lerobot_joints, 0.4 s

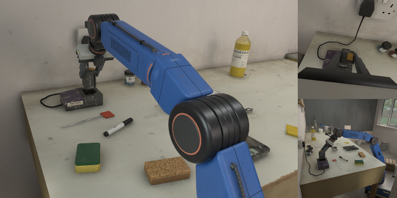R joints 41 29 53 -3 58 5, 996 -712 123, 46 -45 -76, -70 -71 0, 51. Camera 516 187 466, 22 -89 -41, -96 -27 6
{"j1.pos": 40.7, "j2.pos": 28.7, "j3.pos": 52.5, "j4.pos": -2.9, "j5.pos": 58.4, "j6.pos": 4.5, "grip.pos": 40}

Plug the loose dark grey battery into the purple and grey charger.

{"j1.pos": 40.7, "j2.pos": 28.0, "j3.pos": 56.5, "j4.pos": -3.1, "j5.pos": 55.1, "j6.pos": 4.9, "grip.pos": 32}
